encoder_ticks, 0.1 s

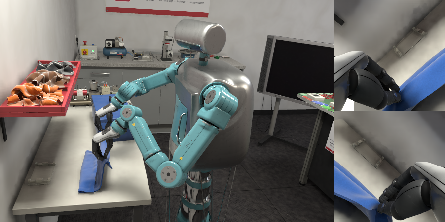R joints 56 39 -65 125 28 -94 70, 453 -135 154, 3 1 -100, 100 -1 3, 0, tips 16 38 125, 22 51 126, 8 51 125. L joints 35 15 -42 119 5 -103 45, 458 87 144, 4 0 -100, -100 1 -4, 0, tips 15 -37 125, 21 -50 125, 4 -48 125. Torso joints 387. Base. Camera 441 1133 768, -21 -91 -37, -98 20 6
2689,2487,1311,3467,2365,983,2848,0,16,38,125,22,51,126,8,51,125,2446,2217,1564,3407,2109,878,2561,0,15,-37,125,21,-50,125,4,-48,125,387,0,0,2048

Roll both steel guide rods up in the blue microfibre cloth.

2689,2487,1311,3468,2366,982,2848,0,19,72,108,19,30,115,5,40,119,2446,2217,1564,3407,2109,878,2561,0,19,-72,108,19,-30,114,5,-38,119,387,0,0,2048
